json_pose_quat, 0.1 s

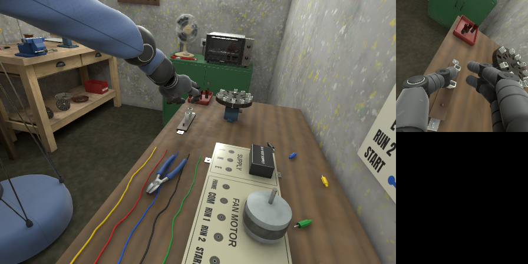R 873 -413 107, 55 59 -59, 84 -34 43, 18, tips 0 -21 177, 15 19 178, -15 19 178. Base. Camera 597 -1157 407, 36 79 -49, 93 -37 8
{"arm": {"position": [0.873, -0.413, 0.107], "rotation": [0.057, -0.685, -0.572, -0.447], "gripper": 0.018, "thumb": [0.000, -0.021, 0.177], "index": [0.015, 0.019, 0.178], "middle": [-0.015, 0.019, 0.178]}, "base": [0.000, 0.000, 0.000]}

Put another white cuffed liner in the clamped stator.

{"arm": {"position": [0.873, -0.414, 0.101], "rotation": [0.056, -0.685, -0.573, -0.447], "gripper": 0.027, "thumb": [0.000, -0.028, 0.176], "index": [0.015, 0.026, 0.178], "middle": [-0.015, 0.027, 0.178]}}
